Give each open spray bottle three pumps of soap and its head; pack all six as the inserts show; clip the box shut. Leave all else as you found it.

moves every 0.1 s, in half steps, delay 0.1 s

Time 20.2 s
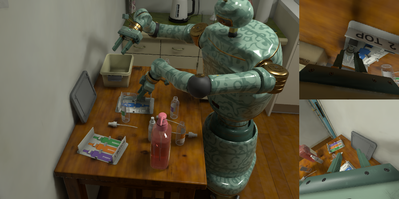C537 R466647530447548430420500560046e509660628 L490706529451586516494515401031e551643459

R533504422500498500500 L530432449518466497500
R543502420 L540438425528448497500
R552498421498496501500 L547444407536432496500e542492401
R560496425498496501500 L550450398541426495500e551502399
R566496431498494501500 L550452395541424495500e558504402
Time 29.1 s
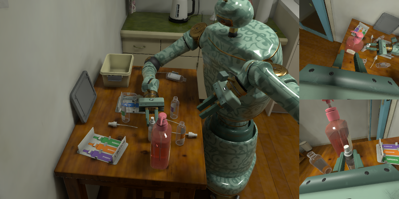C537 R507691455504526403400500496025e507690580 L545647421429571497496500600031e642644400

R500472500502500503500
R498446504508498511500
R495422511517496524500
R489402525532492541500
R484396539544488555500
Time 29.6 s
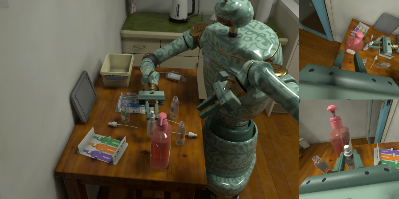C537 R506679457502535406401488494025e500675578 L545647421429571497496500600031e642644400

R477408564555478564500
R470428585564470569500
R465462606572462566500
R463498617577454563500
R463538617577450553500
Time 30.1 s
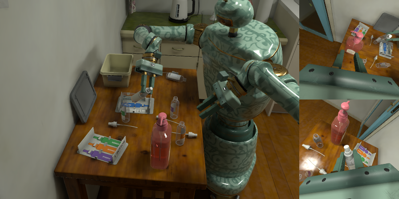C537 R500662474490572431423450460025e494640581 L545647421429571497496500600031e642644400

R469570611575448542500
R475596596569450532500
R481608580565454525500
R487616561559458517500
R491614546550462511500
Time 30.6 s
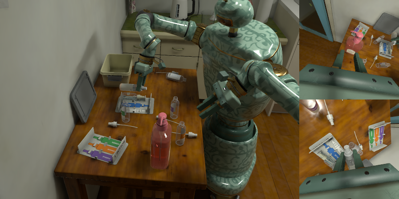C537 R492680500478595479470472409025e496626584 L545647421429571497496500600031e642644400

R497590530536472506500
R498558518522484504500
R500526507511492502500
R501508502
hold
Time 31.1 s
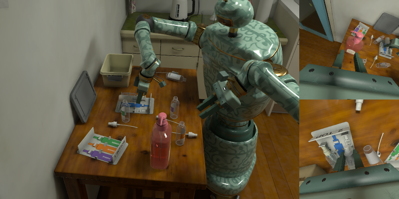C537 R490700507474597502492500400025e496628576 L545647421429571497496500600031e642644400

hold
hold
hold
hold
R503510500
